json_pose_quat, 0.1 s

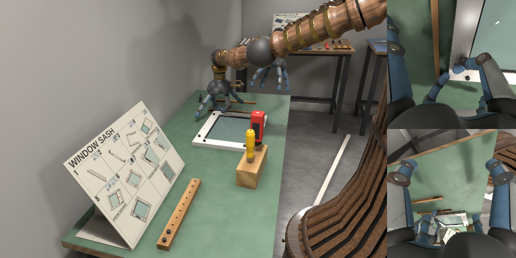R 417 -483 79, 12 32 -94, -42 87 25, 195, tips 0 -109 179, 110 0 179, 0 110 179, -110 0 179. L 665 -244 22, -1 1 -100, -70 71 1, 16, tips 0 16 158, 143 0 160, 0 -20 163, -146 0 158. Base. Camera 442 1147 653, 23 -86 -46, -97 -23 -6
{"right": {"position": [0.417, -0.483, 0.079], "rotation": [0.095, -0.205, 0.963, 0.148], "gripper": 0.195, "thumb": [0.000, -0.109, 0.179], "index": [0.110, 0.000, 0.179], "middle": [0.000, 0.110, 0.179], "ring": [-0.110, 0.000, 0.179]}, "left": {"position": [0.665, -0.244, 0.022], "rotation": [0.002, 0.378, -0.926, -0.004], "gripper": 0.016, "thumb": [0.000, 0.016, 0.158], "index": [0.143, 0.000, 0.160], "middle": [0.000, -0.020, 0.163], "ring": [-0.146, 0.000, 0.158]}, "base": [0.000, 0.000, 0.000]}

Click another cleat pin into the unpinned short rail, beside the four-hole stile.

{"right": {"position": [0.418, -0.484, 0.079], "middle": [0.000, 0.109, 0.179], "ring": [-0.109, 0.000, 0.179]}, "left": {"position": [0.666, -0.244, 0.019], "rotation": [0.000, 0.377, -0.926, -0.002], "gripper": 0.024, "thumb": [0.000, 0.024, 0.168], "index": [0.146, 0.000, 0.157], "middle": [0.000, -0.019, 0.163]}}
